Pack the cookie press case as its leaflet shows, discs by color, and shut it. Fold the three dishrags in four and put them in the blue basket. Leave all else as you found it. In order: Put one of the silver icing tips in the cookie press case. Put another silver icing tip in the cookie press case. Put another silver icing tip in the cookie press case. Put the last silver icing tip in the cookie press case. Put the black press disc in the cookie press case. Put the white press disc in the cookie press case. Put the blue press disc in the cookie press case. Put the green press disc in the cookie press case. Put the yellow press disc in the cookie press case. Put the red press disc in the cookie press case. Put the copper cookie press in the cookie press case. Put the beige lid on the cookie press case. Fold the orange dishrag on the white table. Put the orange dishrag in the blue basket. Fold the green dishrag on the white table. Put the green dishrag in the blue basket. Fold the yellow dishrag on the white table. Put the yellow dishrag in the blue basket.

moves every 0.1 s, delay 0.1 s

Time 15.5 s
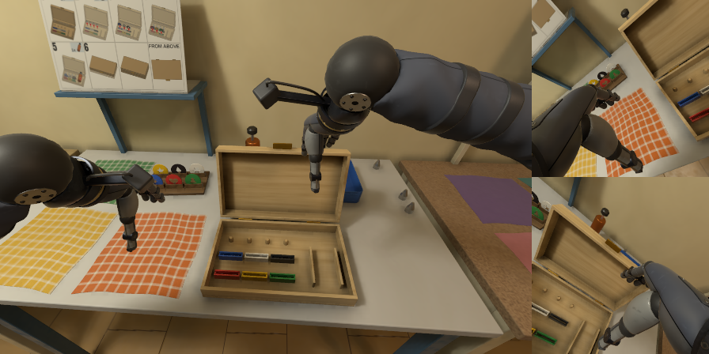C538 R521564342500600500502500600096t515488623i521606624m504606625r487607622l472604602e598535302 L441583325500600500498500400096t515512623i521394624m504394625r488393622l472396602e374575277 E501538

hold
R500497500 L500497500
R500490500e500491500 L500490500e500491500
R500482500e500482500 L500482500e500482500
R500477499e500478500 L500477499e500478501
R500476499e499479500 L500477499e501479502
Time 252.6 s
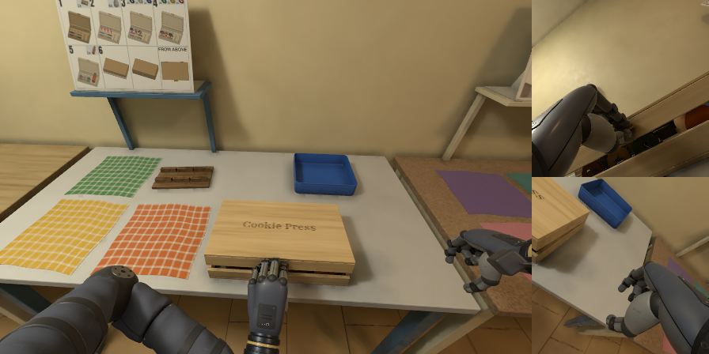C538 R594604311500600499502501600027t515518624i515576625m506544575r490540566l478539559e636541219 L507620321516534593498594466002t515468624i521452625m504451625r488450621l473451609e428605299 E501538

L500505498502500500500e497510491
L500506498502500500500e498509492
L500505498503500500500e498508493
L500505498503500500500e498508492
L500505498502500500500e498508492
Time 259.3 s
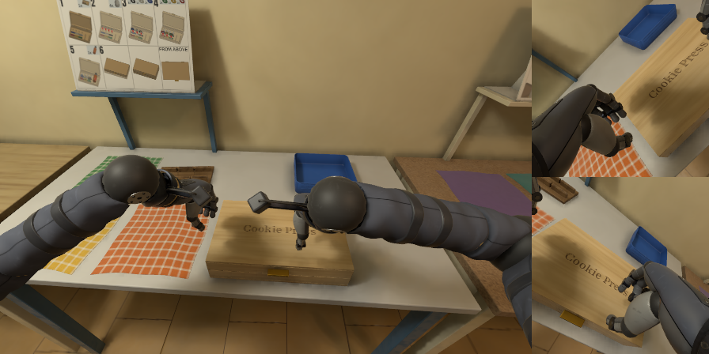C538 R517600330495600500505500600027t515518624i515576625m506544575r490540566l478539559e595573303 L464601340505600499468501405026t515474624i521433625m504433625r487433622l472431609e385586286 E501538

L498500500 B500500532
B500500540
R499500500 B500500547
R499500500500499500500 B500500554
L499499499 B500500560
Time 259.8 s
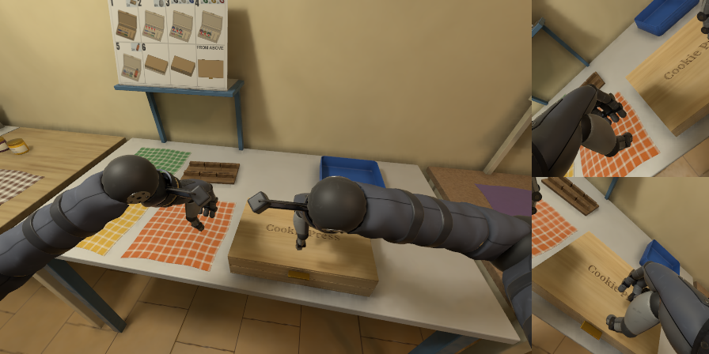C538 R516600330495600500505500600027t515518624i515576625m506544575r490540566l478539559e594573305 L463601340505600499468501405026t515474624i521433625m504433625r487433622l472431609e384585284 E501538

B500500565
R499500499 B500500570
B500500575
B500500578
B500500579
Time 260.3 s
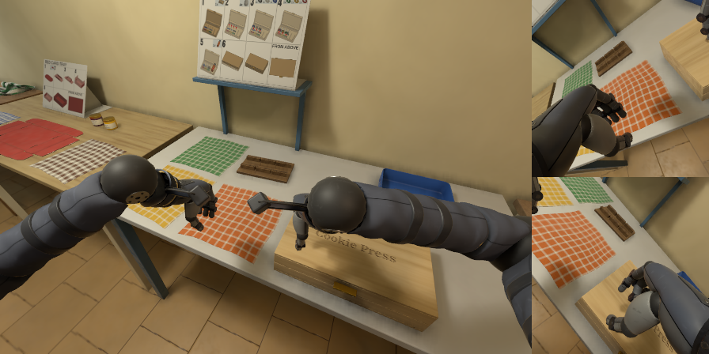C538 R516601330495600500504500600027t515518624i515576625m506544575r490540566l478539559e593573306 L463600340506600499468501405026t515474624i521433625m504433625r487433622l472431609e383585283 E501538

B500500580
B500500580
B500500580
B500500578
B500500575
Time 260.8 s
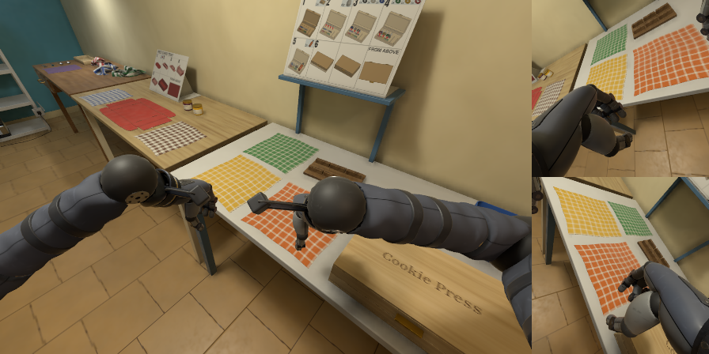C538 R516601330495600500504500600027t515518624i515576625m506544575r490540566l478539559e594573306 L463600340506600499468501405026t515474624i521433625m504433625r487433622l472431609e383585283 E501538

B500500572
B500500567
L500500500 B500500562
B500500555
B500500548
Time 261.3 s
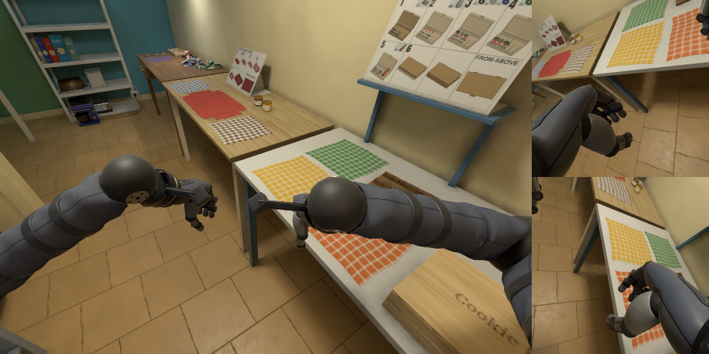C538 R516601330495600500504500600027t515518624i515576625m506544575r490540566l478539559e595573305 L463600340506600499468501405026t515474624i521433625m504433625r487433622l472431609e384585284 E501538

L501500500 B500500541
B500500534
R501500500 B500500525
L501500500 B500500516
R502500500 L502500500 B500500508
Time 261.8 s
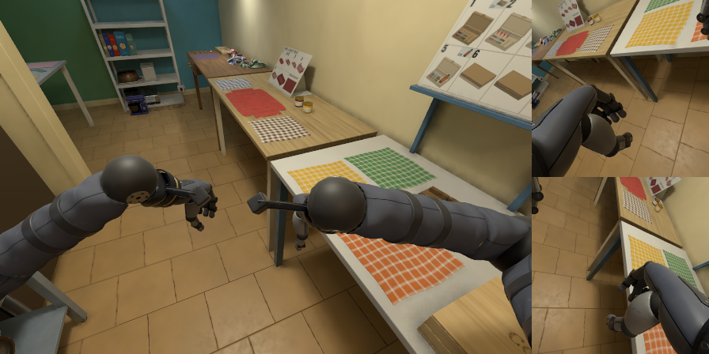C538 R516601330495600500504500600027t515518624i515576625m506544575r490540566l478539559e596573303 L463601340506600499468501405026t515474624i521433625m504433625r487433622l472431609e385585286 E501538

B504500502
B514500500
R500500501500501500500 B527500499
B539500499
B549500499
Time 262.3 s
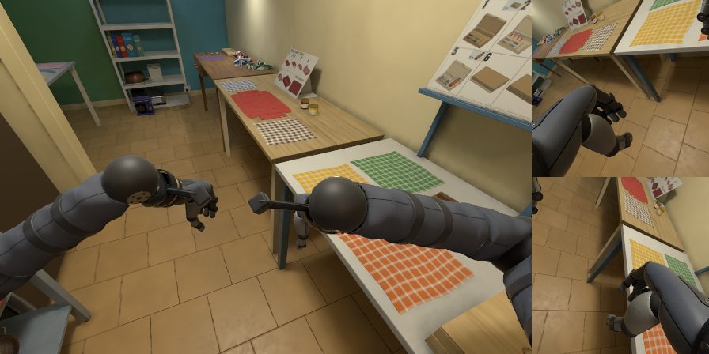C538 R517600331495600501505500600027t515518624i515576625m506544575r490540566l478539559e596573306 L464600341506600499468501405026t515474624i521433625m504433625r487433622l472431609e386586291 E501538

B556500500
B560500500
B562500500
B561500500
B558500500
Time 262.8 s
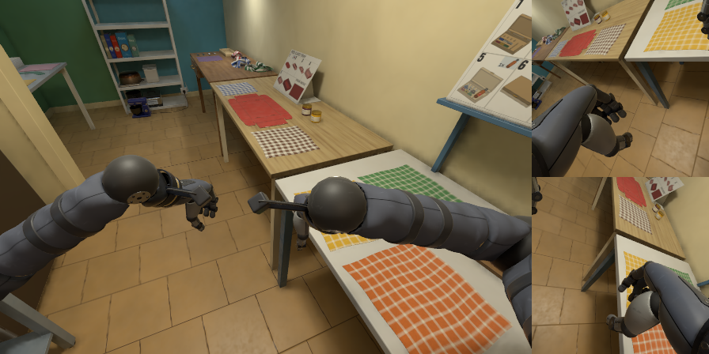C538 R517600330495600500505500600027t515518624i515576625m506544575r490540566l478539559e596573306 L464601340506600499468501405026t515474624i521433625m504433625r487433622l472431609e386586290 E501538

L500499499 B551500500
B542500500
B531500500
B518500500
B506500499
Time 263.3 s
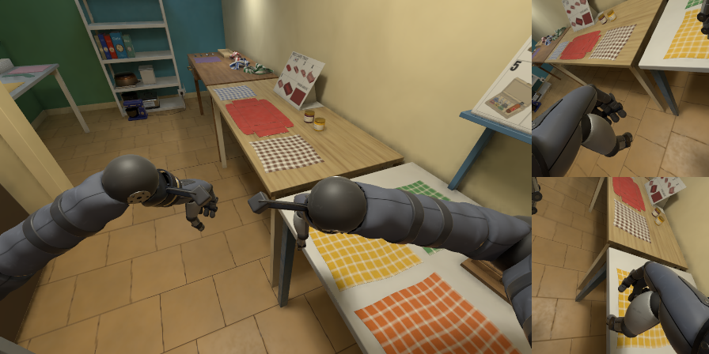C538 R517601330495600500505501600027t515518624i515576625m506544575r490540566l478539559e596573302 L464601340505600499468500405026t515474624i521433625m504433625r487433622l472431609e386585287 E501538

B500500494
B499500485
B500500474
R502501502 L502501502 B500500465
B500500457
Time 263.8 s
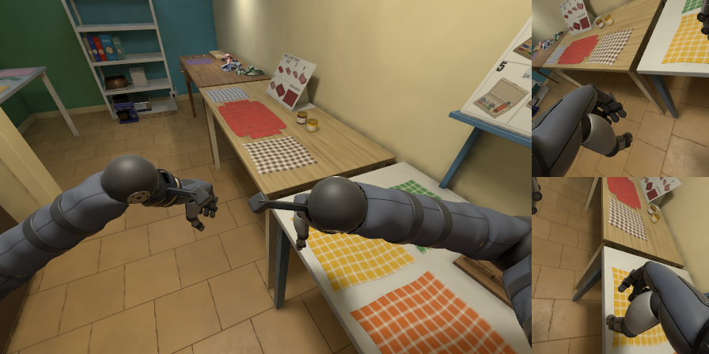C538 R517600330495600500505500600027t515518624i515576625m506544575r490540566l478539559e598573301 L464600340506600499468501405026t515474624i521433625m504433625r487433622l472431609e387586289 E501538

B500500449
B500500442
L501500500 B500500435
R501500500 B500500430
B500500426
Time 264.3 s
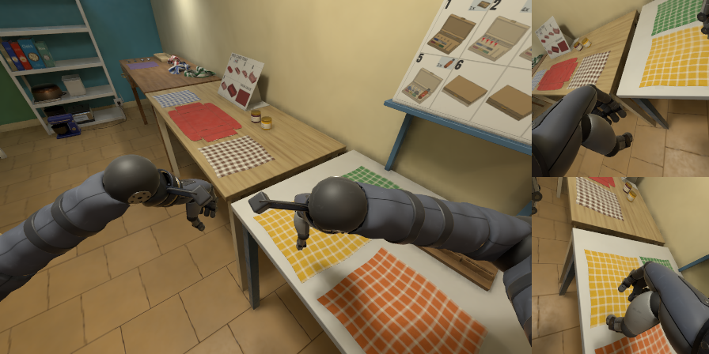C538 R517600330495600500505500600027t515518624i515576625m506544575r490540566l478539559e599573300 L464601340506600499468501405026t515474624i521433625m504433625r487433622l472431609e388586290 E501538

R501500499 B500500423
B500500421
B500500421
B500500421
B500500422
